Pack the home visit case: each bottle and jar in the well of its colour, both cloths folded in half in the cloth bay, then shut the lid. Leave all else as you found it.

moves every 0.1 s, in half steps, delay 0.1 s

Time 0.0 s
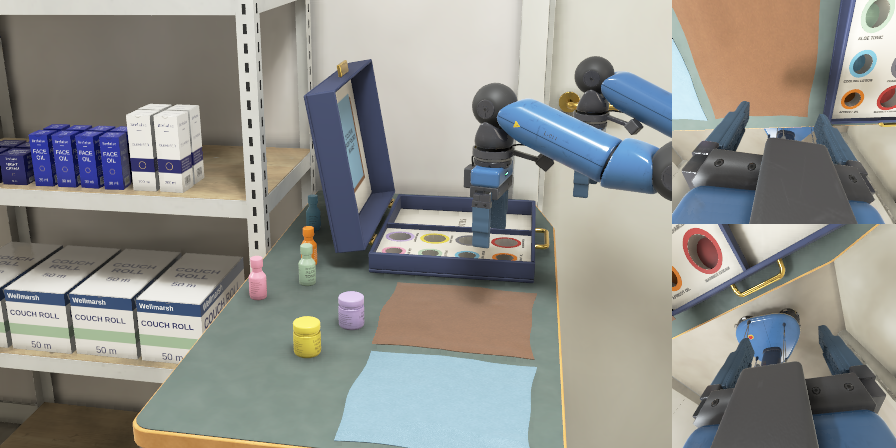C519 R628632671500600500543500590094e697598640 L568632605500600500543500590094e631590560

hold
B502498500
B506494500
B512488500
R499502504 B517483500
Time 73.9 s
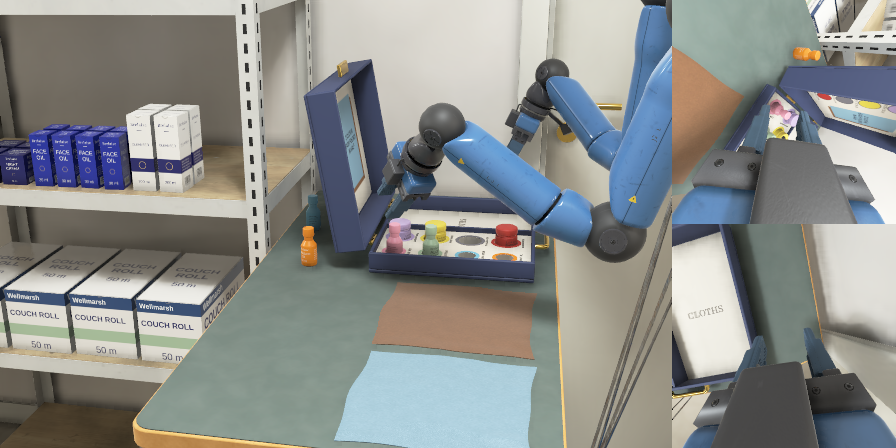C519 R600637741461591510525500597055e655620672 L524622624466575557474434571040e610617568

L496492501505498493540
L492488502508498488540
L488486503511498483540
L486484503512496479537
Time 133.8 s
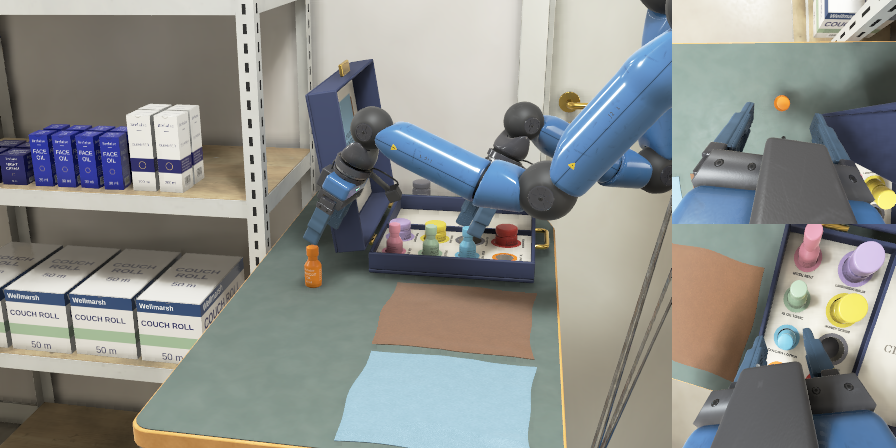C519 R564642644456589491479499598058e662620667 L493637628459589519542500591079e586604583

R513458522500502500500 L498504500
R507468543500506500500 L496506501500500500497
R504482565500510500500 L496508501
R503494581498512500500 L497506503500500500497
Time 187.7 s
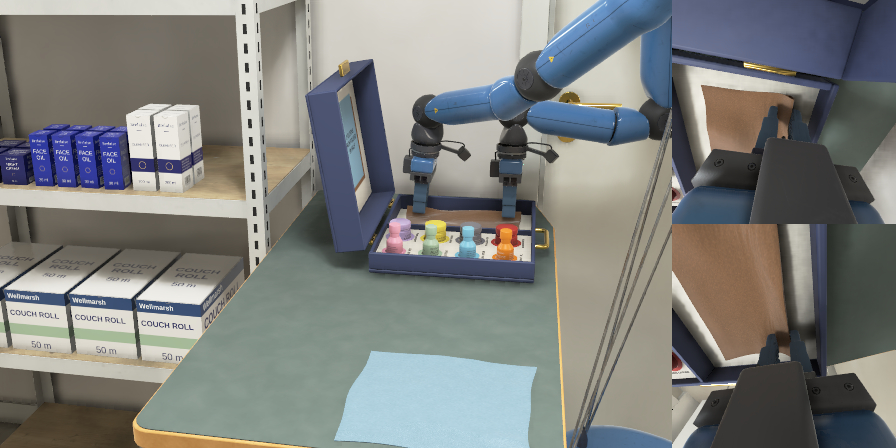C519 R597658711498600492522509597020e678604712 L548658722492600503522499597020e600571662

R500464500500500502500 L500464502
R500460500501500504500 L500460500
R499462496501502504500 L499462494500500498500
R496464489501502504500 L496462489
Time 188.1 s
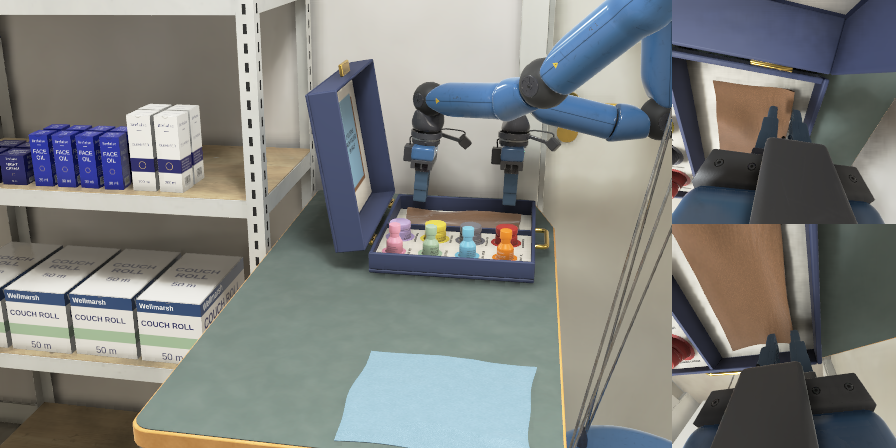C519 R597650711495600492522509597020e679604712 L548650722492600502522500597020e602575660

R491466479501500504500 L492468481500500498500
R490470473499500506500 L489470476500500498500
R489472470499500506500 L488472474500500498500
R489472468499500506500 L490472472497500497500
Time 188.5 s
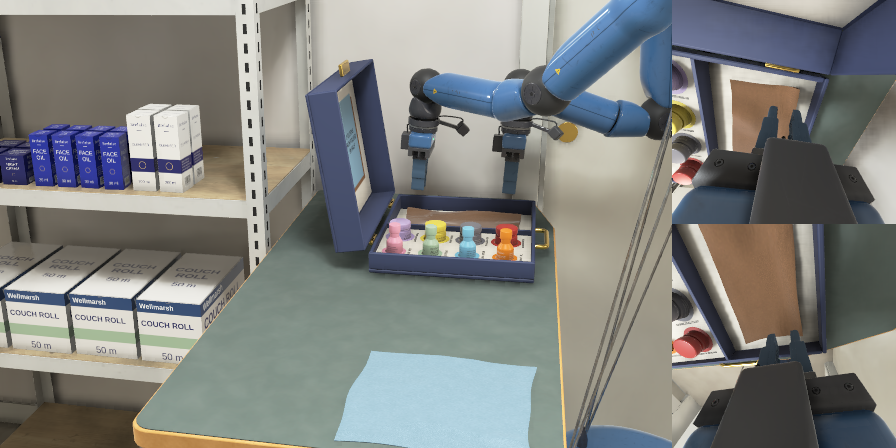C519 R596643707491599492522509597020e678604712 L546643718493600502522500597020e602578657

R487472468499500506500 L488472472
R487472470499502506500 L488472472500500498500
R490474473501502504500 L490476473
R493478475501500504500 L491480477500500498500
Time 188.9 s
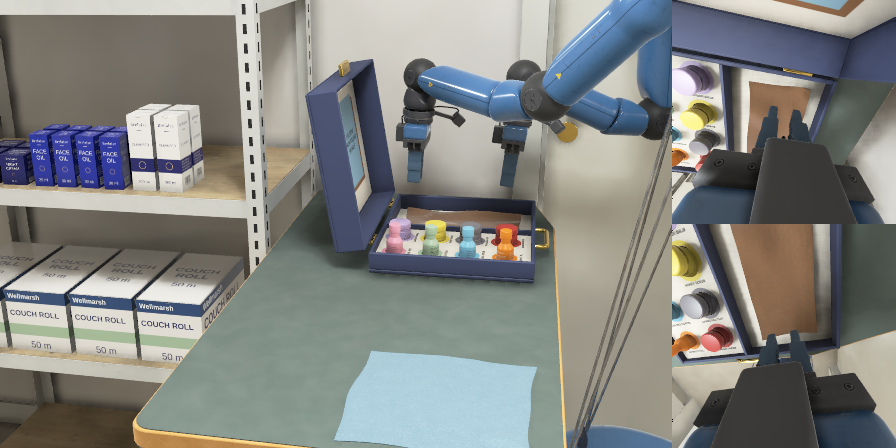C519 R593637700487599493523510597020e676604713 L543636712495600501523500597020e601580653

R494484481 L492484483
R496490489498500502500 L496490491
L499496496
hold
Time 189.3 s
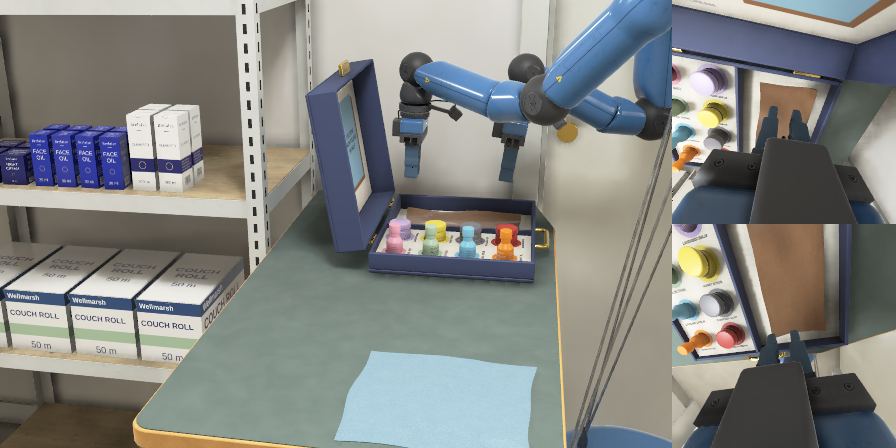C519 R591633695484599493522511597020e674604713 L542633708496600501523500597020e600580651

hold
hold
L500498500 B500501500
B500503500
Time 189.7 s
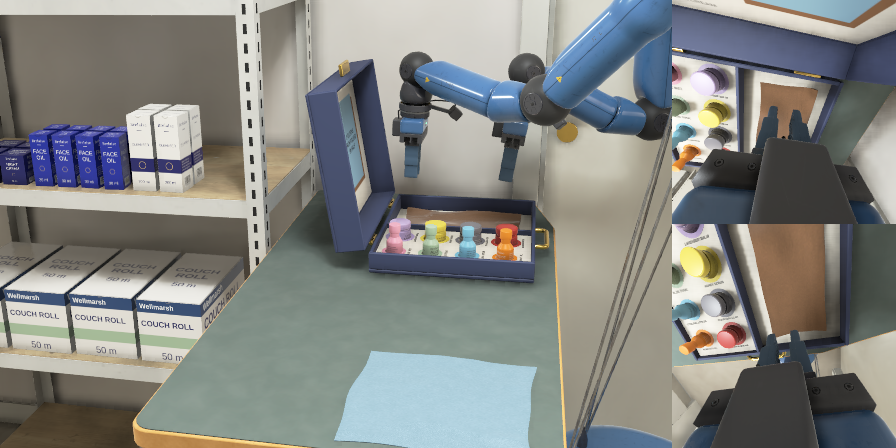C519 R591633695484598492522511597020e674604713 L542633708496600501523500597020e600580651

B500507500
B499512500
B499517500
B498522500
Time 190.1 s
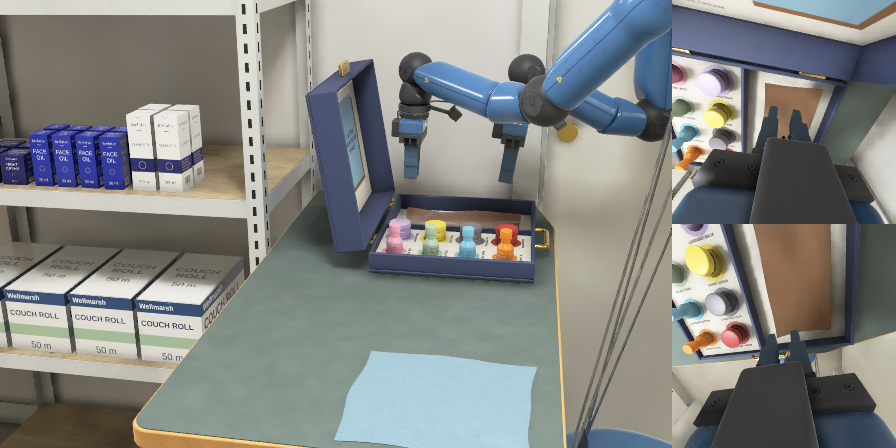C519 R591633692484598492522511597020e673604710 L541633705496600500523501597020e600580648

B498527500
B498531500
B498535500
B498539500
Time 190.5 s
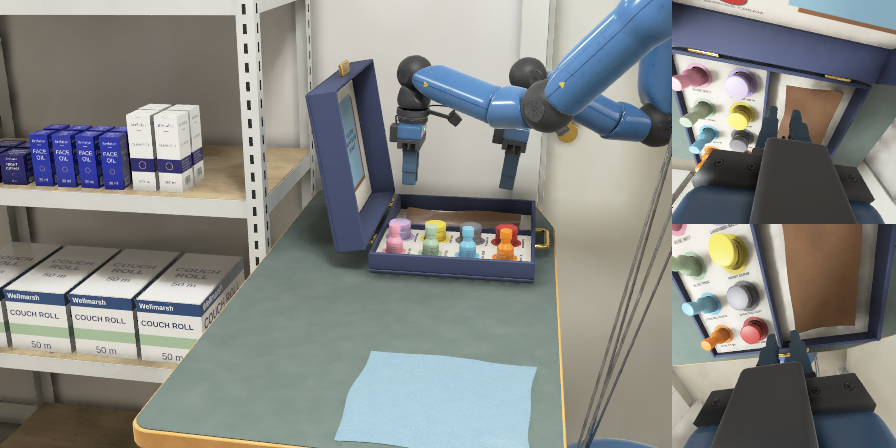C519 R589633679484598492522511597020e671604699 L539633692496600500523500597020e598580637

B498542500
B497546500
B497549500
B497552500
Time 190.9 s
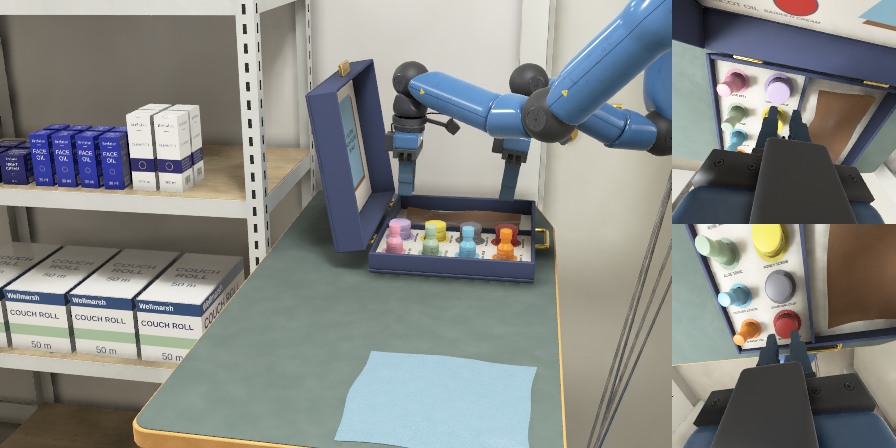C519 R585633660484598492522511597020e668604680 L536633673496600500523500597020e595580618

B497555500
B496558499
B496559499
B497560500
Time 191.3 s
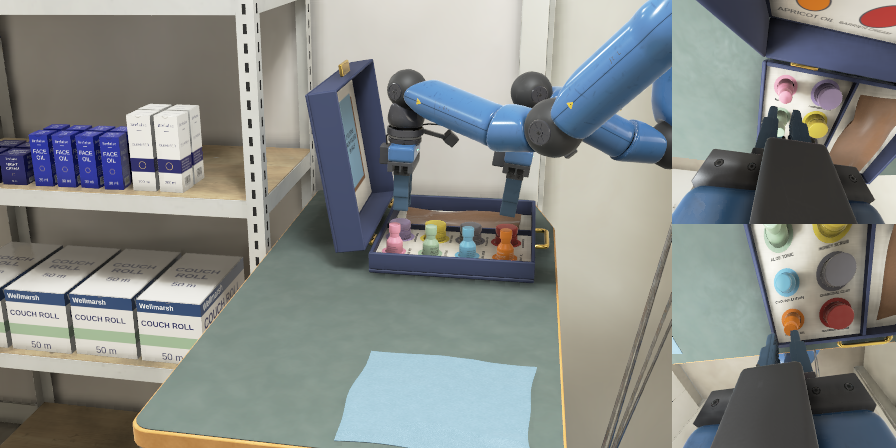C519 R581633635484598492523511597020e664604656 L532633648496600501523500597020e591580594

B497562500
B496563500
B496563500
B496563500
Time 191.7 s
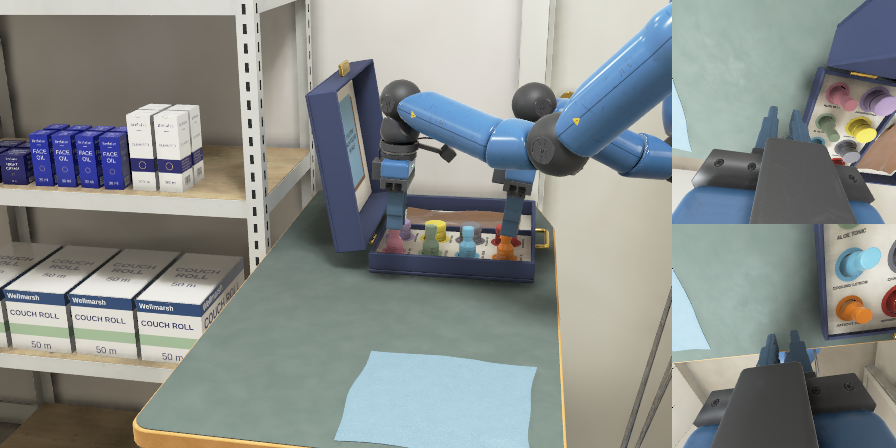C519 R576633607484598492523511597020e660604629 L527633620496600501523500597020e586580567

B496563500
B496562500
B497561500
B497559499
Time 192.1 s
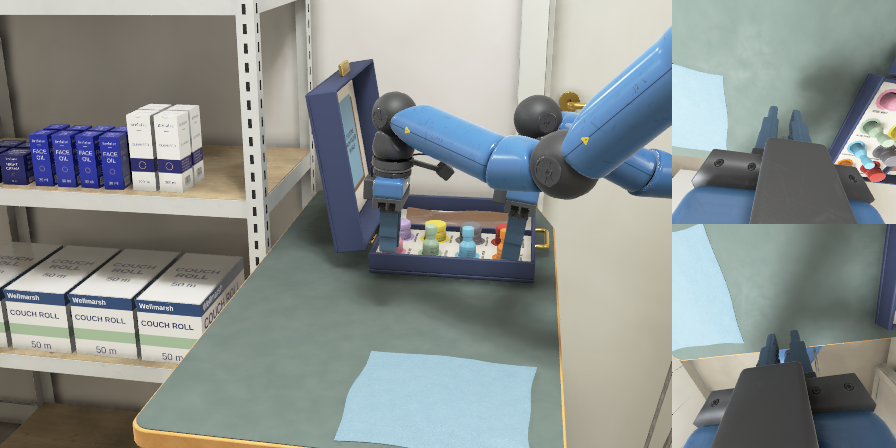C519 R572633579484598493523511597020e655604601 L522633592496600501523500597020e581580539

B496558500
B496556500
B497553500
B497550500
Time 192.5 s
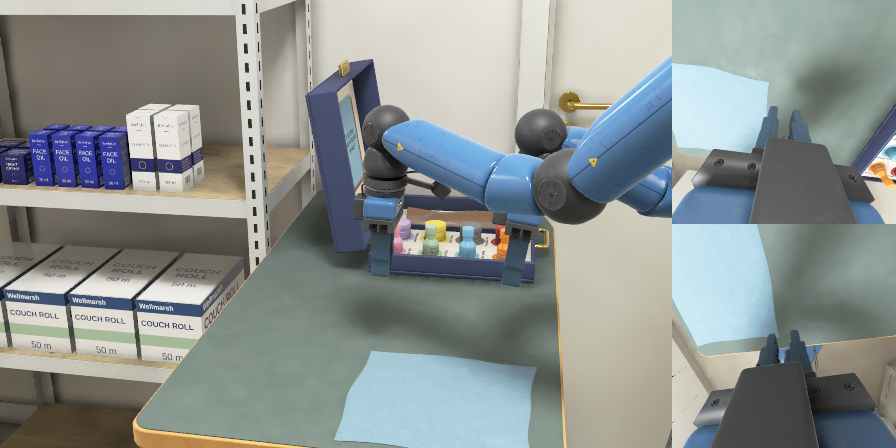C519 R567633554484598493523511597020e650604575 L518633567496600501523500597020e577580513

B497547500
B498544500
B498540500
B498536500
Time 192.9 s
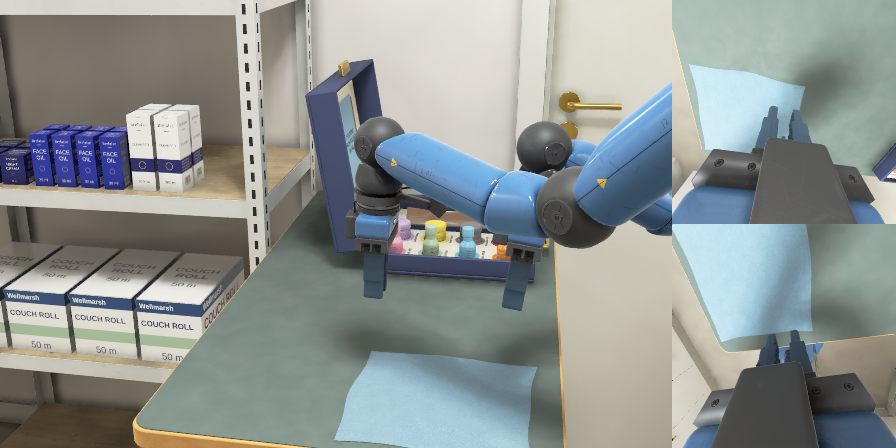C519 R564633534484598493523511597020e647604554 L514633546496600501523500597020e573580492

B498532499
B498527499
B498523500
B499518501
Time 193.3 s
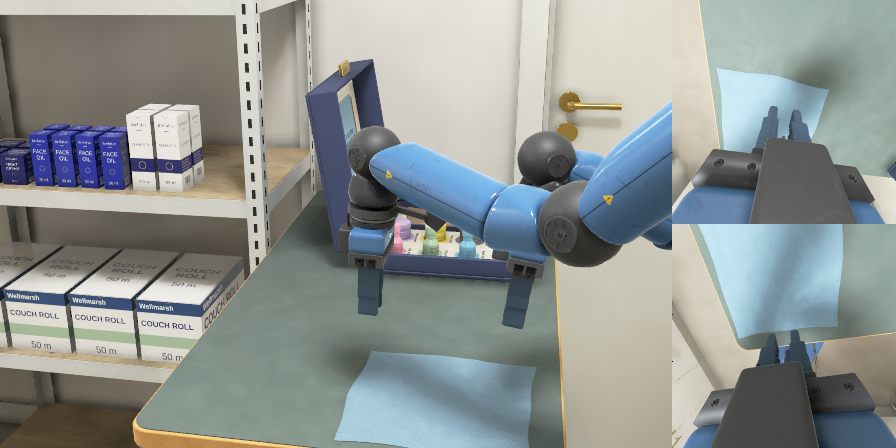C519 R562633520484598493523511597020e644604539 L512633533496600501523500597020e570580477

B500514500
B500509500
hold
hold
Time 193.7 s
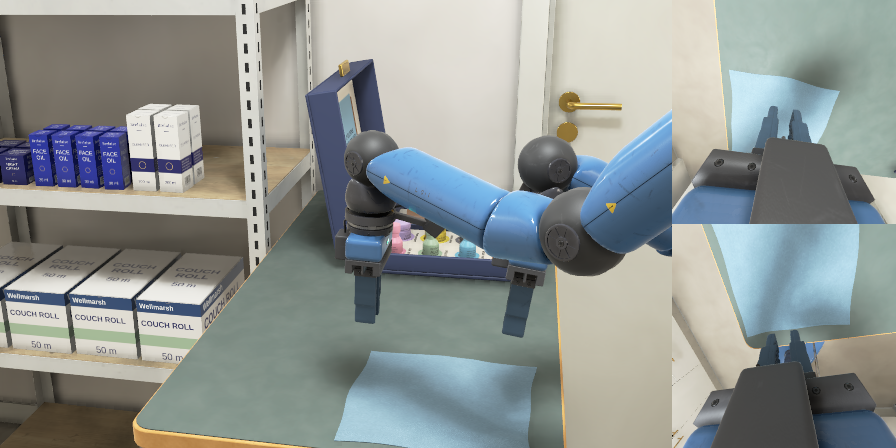C519 R560633515484598493523511597020e643604533 L511633527496600501523500597020e569580471

hold
hold
hold
hold
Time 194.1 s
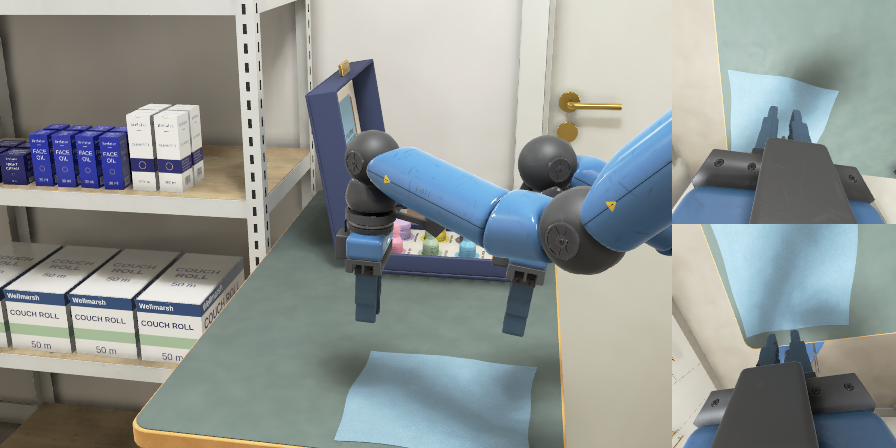C519 R561633516484598492523511597020e643604533 L511633528496600500523500597020e569580471

hold
R500508500e500508500 L500508500e500508500
R500522502e500522500 L500522502e500522500
R500534502e500536500 L500534502e500536500
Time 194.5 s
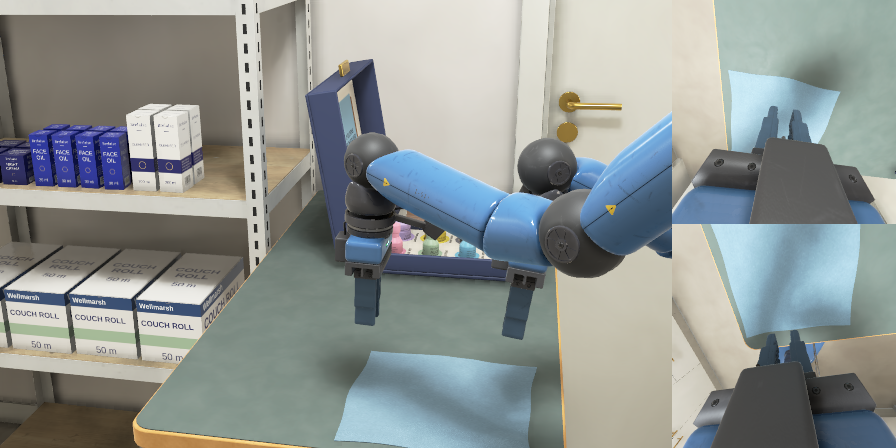C519 R561634515484598493523511597020e643605533 L511634528496600501523500597020e569581471

R500534500e500538500 L500534500e500538500
R500524498e500528500 L500524500e500528500
R500510498 L500510498
hold
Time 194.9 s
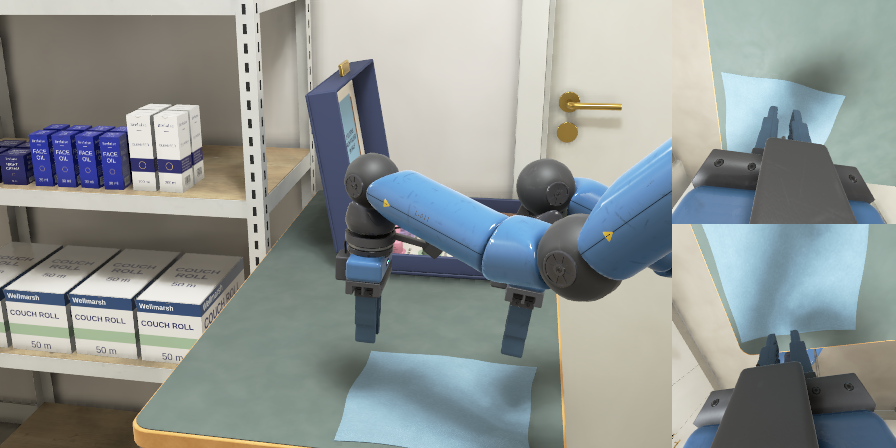C519 R560641515484598492523511597020e643612533 L511641528496600501523500597020e569588471

hold
hold
hold
R500504500500500498530 L500504502500500500530
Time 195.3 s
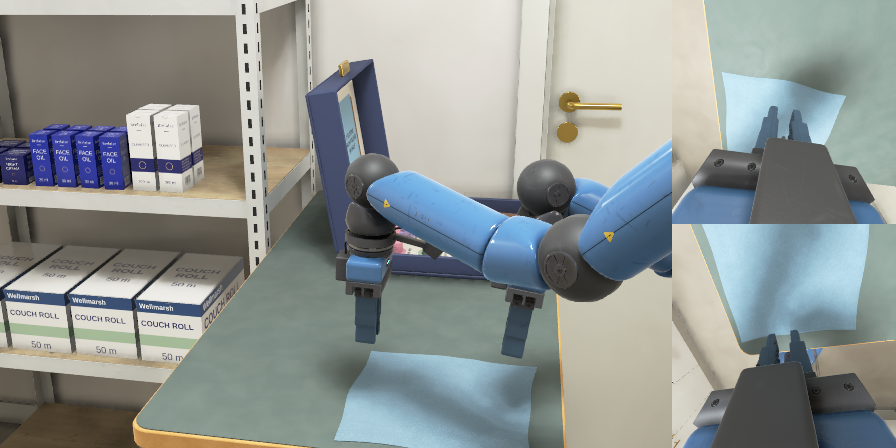C519 R561641515484598493523511597020e643612533 L511641528496600501523500597020e569588471

R500510500502500498500 L500510502
R500518502503500495500 L502518500500500498500
R502524502503500493500 L502524500
R502528502503498493500 L500528502500500498500
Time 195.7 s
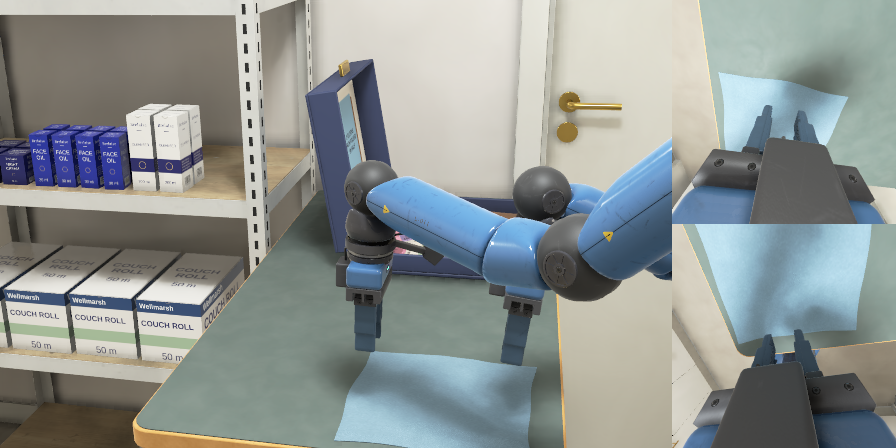C519 R561644515487599494523509597037e643612533 L511644528497600500523500597041e569588471

R502532502505498493500 L500532502
R502534502505500493500 L502532502500500498500
R502532502504500491500 L502532502
R500532502504500491500 L502532502500498498500
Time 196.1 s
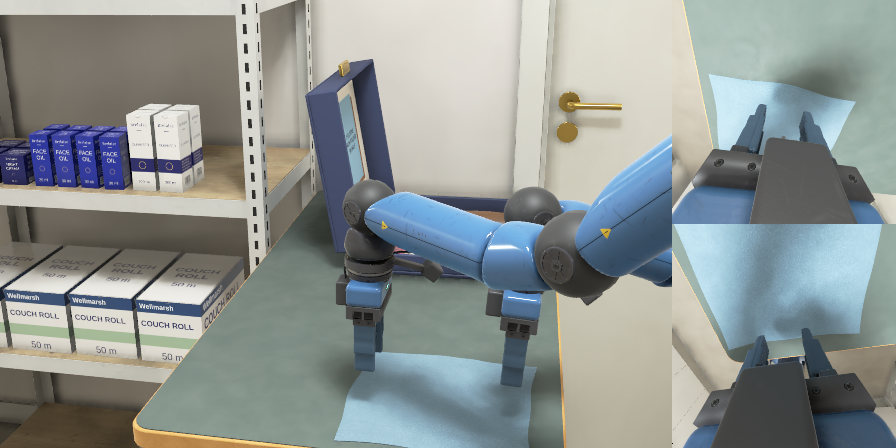C519 R561651516493600497523505597050e642612533 L511651529498600500523500597050e569587472

R500532502503498493500 L502534500
R502532500503498495500 L500532500502500498500
R502532500503500495500 L500530500
R500530500 L500530500500500500500
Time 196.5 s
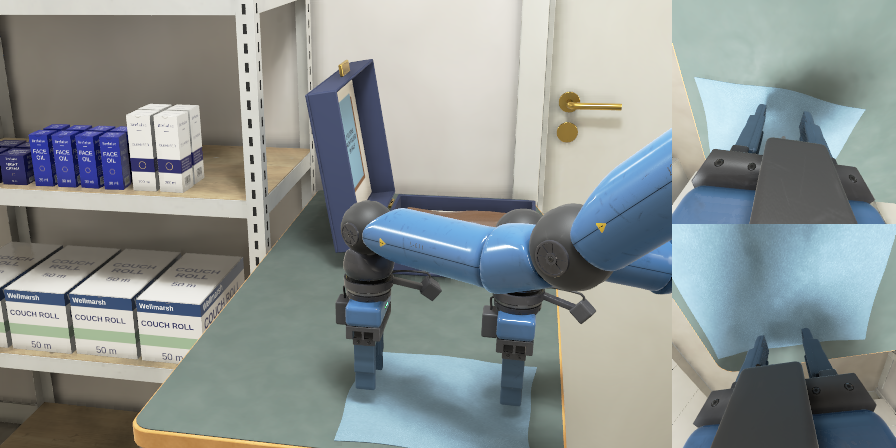C519 R561659516499600499522501598050e640612532 L512659529500600500522500598050e567586473

R500526500 L502528500
R502518500502500500500 L502518500
R502512500 L500510500
hold
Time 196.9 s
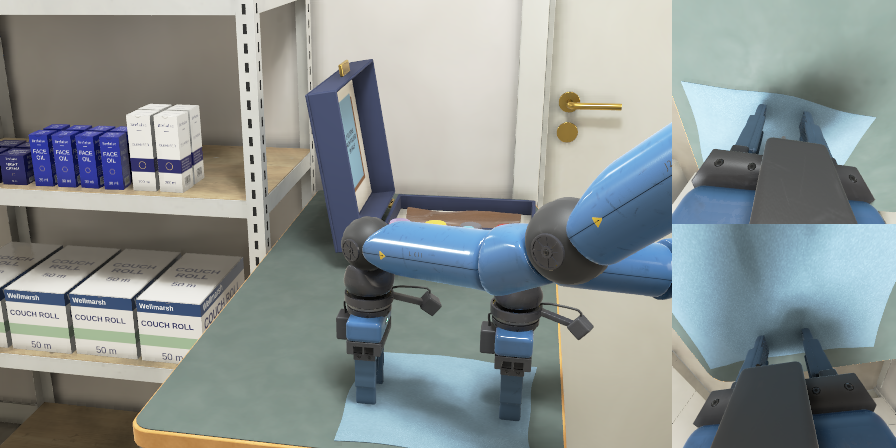C519 R561664516499600500522500598050e640612532 L512664529500600500522500598050e566584474

R500504500500500498500 L500504500
hold
hold
R500504500500500500497 L500504500500500500497
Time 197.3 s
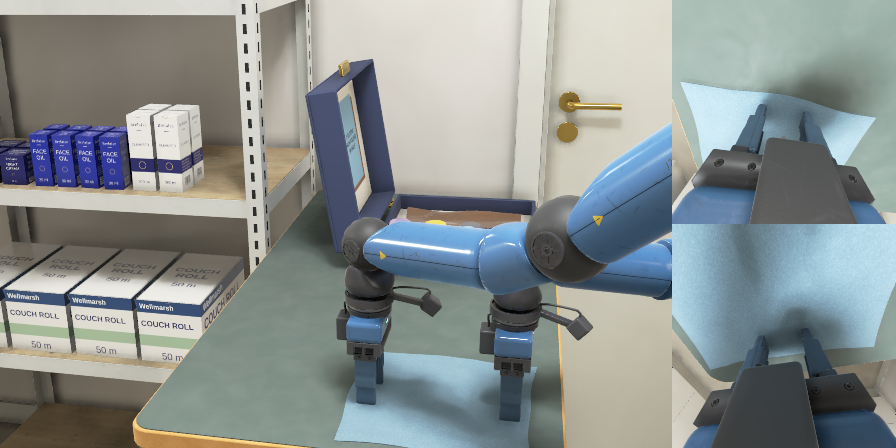C519 R561664516500600500522500598050e639612532 L512664529500600500522500598049e566584474

hold
hold
L500504500500500498497
R500504500500500500497
L500504500500500500497
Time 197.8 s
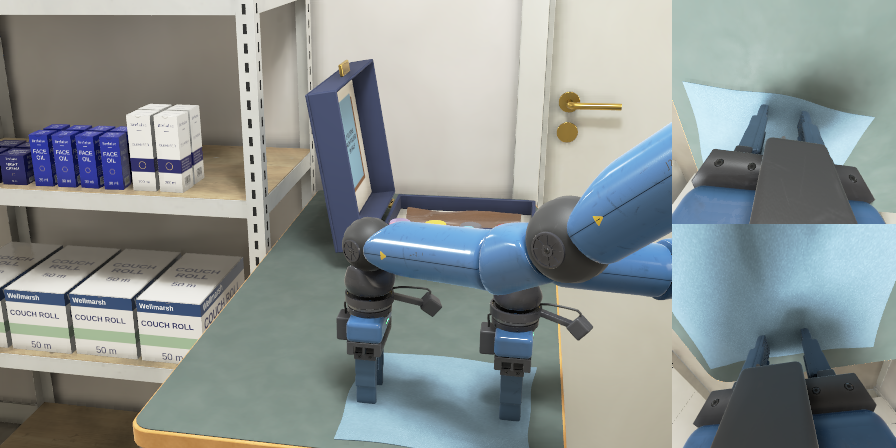C519 R561664516500600500522500598047e639612532 L512664529500600500522500598044e566584474

R500504502500500500497
L500504500500500500497
R500504500500500500497
L500504498500500498497
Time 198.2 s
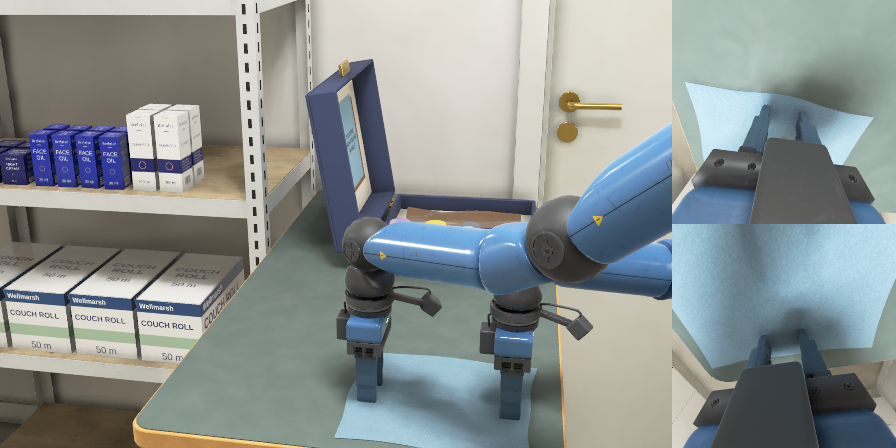C519 R561664516500600500522500598042e639613532 L512664529500600500522500598039e566584474

R500504502500500500497
L500504500500500500497
R500504500500500500497
L500504500500500500497
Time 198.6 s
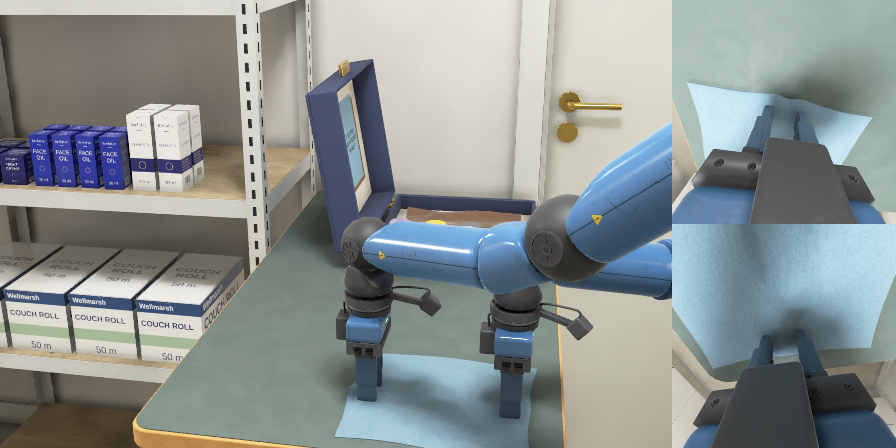C519 R561664516500600500522500598037e639612532 L512664529500600500522500598034e566584474

R500504500500500500497
L500504500500500498497
R502504500500500500497
L500504498500500500497
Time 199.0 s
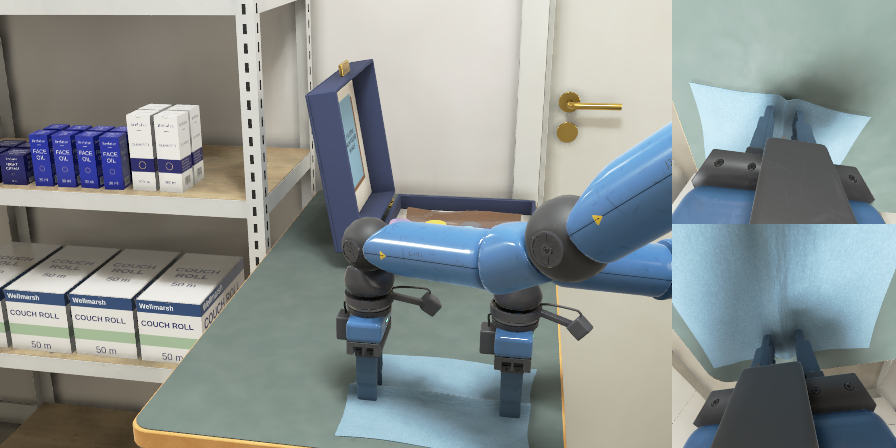C519 R561664516500600500522500598031e639612532 L512664529500600500522500598028e566584474

R500504502500500498497
L502504498500500500497
R500504500500500500497
L500504500500500498497
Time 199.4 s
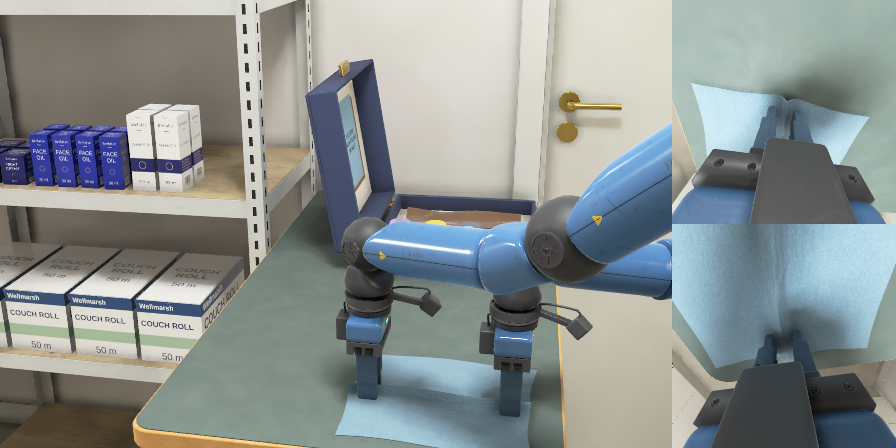C519 R561664516500600500522500598026e639613532 L512664529500600500522500598023e566584474

R502504500500500500497
L500504500500500500497
R500504502500500500497
L502504498500500500497
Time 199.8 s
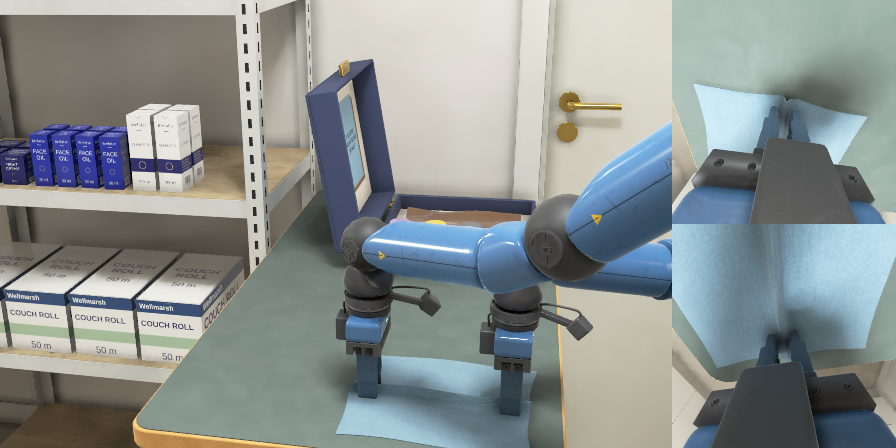C519 R561664516500600500522500598021e639612532 L512664529500600500522500598017e566584474

R502504500500500500497
L500504500500500498497
R502504500500500500497
L502504500500500500497
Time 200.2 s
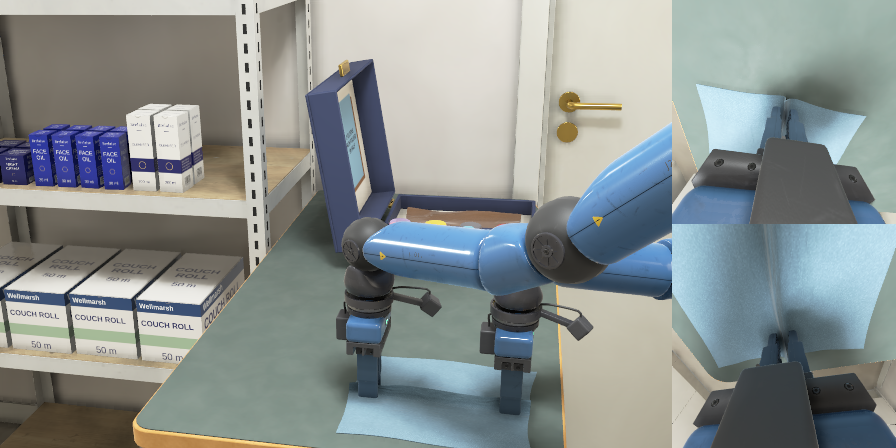C519 R561664516499600500522500598015e639612532 L512664529500600500522500598012e566584474

R500504502500500498497
L502504500500500500497
R500504500500500500497
hold
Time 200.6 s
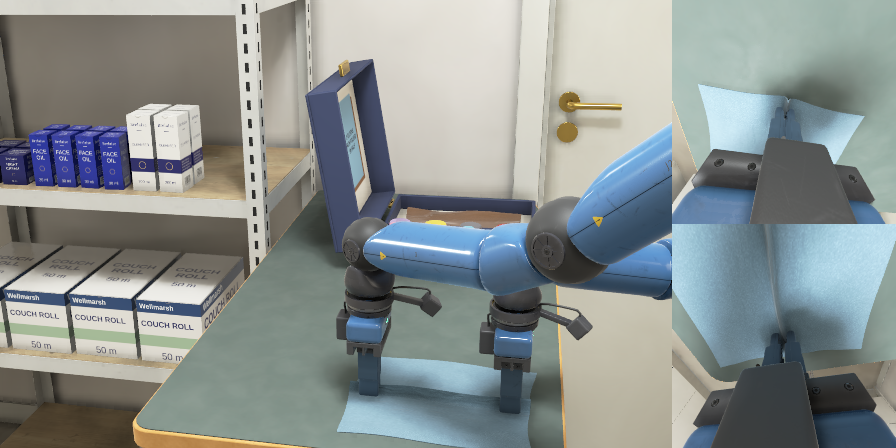C519 R561664516500600500522500597009e639613532 L512664529499600500522500598003e566584474

R502504500500500500497
hold
hold
R500504500500500500507
hold
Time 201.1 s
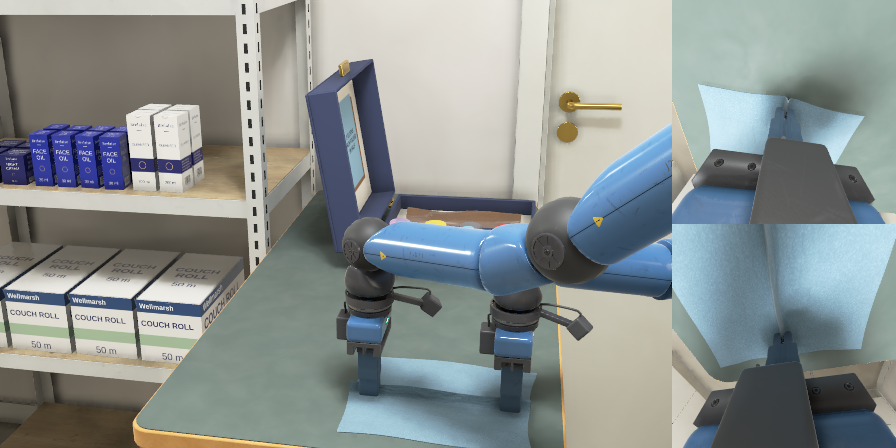C519 R561664516500600500522500597003e639612532 L512664529499600500522500598003e566584474

hold
hold
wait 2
R502500500 L500500498
R502488500e502486500 L500488498e498482502
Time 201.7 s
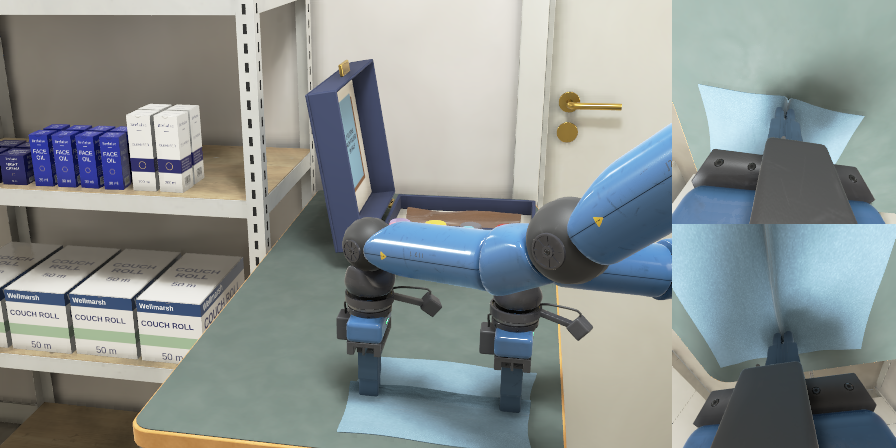C519 R561664516500600500522500597003e639612532 L512664529499600500522500598003e566584474

R500470500e500466500 L500470500e497462503
R500456500e500456500 L500454500e498454502
R502448500e500456500 L502446500e502460498
R502446500e498458500 L502446500e502462498
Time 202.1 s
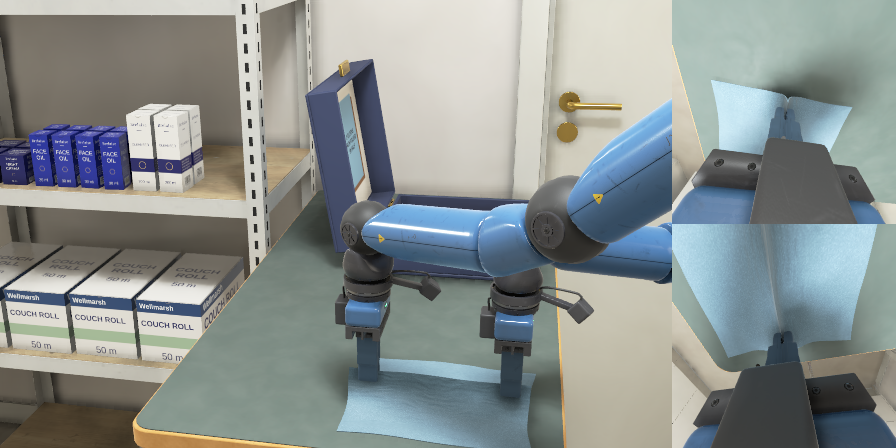C519 R561656516500600500522500597003e639606532 L512656529500600500522500598003e566578474

R500454500e498458500 L502454500e500460500
R500460500e500458500 L500460500e498456502
R500460500e500458500 L500460500e498456502
R500462500e500458500 L500462500e498456502
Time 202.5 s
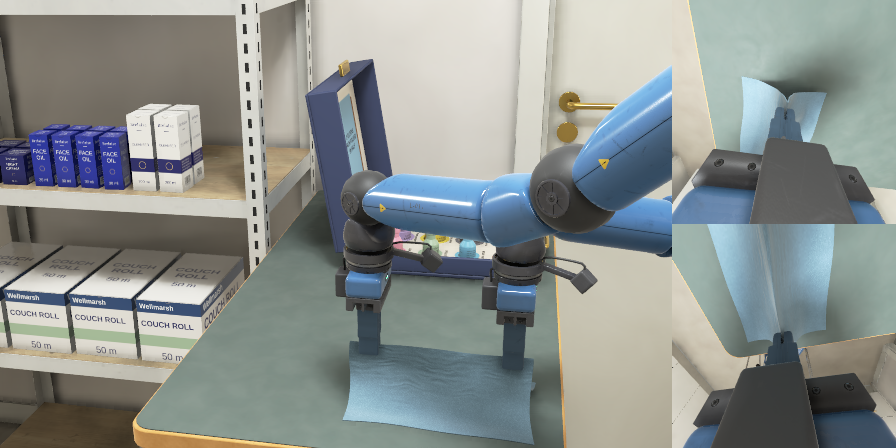C519 R561646516500600500522500597003e639597532 L512646529500600500522500598003e567569473

R500470500e500460500 L502472500e495452505
L500484500e497470503
R502498500 L500496500e498494500
hold
